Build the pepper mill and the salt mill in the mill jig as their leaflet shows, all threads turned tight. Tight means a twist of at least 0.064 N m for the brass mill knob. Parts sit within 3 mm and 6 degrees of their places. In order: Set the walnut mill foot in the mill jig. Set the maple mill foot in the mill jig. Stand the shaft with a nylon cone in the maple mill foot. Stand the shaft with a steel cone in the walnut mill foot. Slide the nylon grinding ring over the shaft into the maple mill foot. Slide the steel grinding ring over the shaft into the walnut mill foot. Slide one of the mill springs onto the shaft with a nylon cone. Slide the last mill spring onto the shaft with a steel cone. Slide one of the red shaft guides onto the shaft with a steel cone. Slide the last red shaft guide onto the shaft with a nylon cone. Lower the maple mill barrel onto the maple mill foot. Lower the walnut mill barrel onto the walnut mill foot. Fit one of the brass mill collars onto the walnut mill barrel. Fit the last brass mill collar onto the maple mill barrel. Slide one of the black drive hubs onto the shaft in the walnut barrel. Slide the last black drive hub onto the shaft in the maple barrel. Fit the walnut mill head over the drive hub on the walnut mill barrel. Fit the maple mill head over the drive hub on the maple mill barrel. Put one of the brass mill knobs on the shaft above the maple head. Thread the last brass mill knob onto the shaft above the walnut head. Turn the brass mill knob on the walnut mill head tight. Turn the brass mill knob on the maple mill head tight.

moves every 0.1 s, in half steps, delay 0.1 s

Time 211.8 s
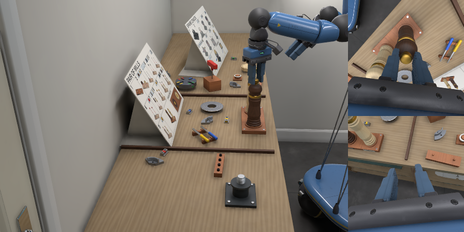C526 R619652694431571486480500598036e709639759 L569649617500600500419500441028e647604627

L502500499500382500500
L502500499500382500500
L501500502500380500500
L500498500502382499500
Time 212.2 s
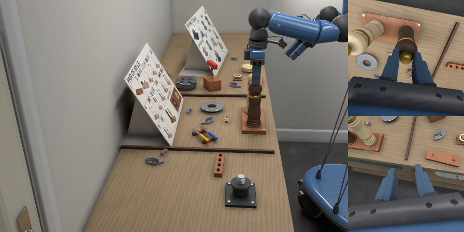C526 R619652694431571486480500598036e709639759 L569649617500600500495500400028e647604627

L500500500502382499500
L500500500500382500500
L500500500500382500500
L500498500500382500500
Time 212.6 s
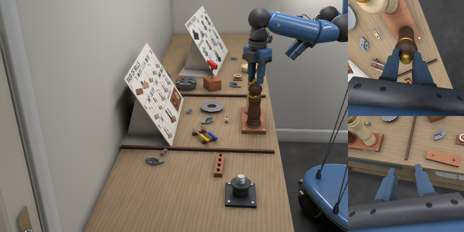C526 R619652694431571486480500598036e709639759 L569649617500600500575500434028e647604627

L500498500502380499500
L501500502502380499500
L502500499500382500500
L500500500500382500500
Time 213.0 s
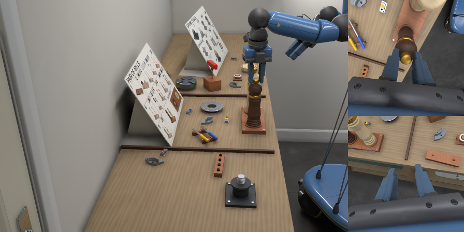C526 R619652694431571486480500598036e709639759 L569649617500600501598500518028e647604627

L500498500500382500500
L500498500500382500500
L501500502500382500500
L501500502500390500486
